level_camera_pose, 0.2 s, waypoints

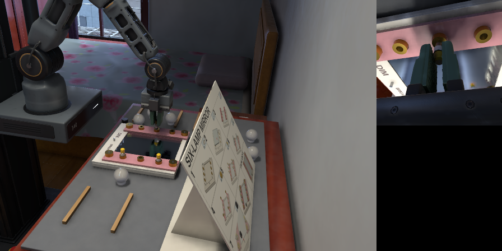R -78 519 997, -1 100 0, 98 1 -18, 11. Base. Camera 599, 3 47 88, 100 -6 0
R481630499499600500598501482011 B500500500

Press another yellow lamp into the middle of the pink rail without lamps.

R481631499499600500598501482006
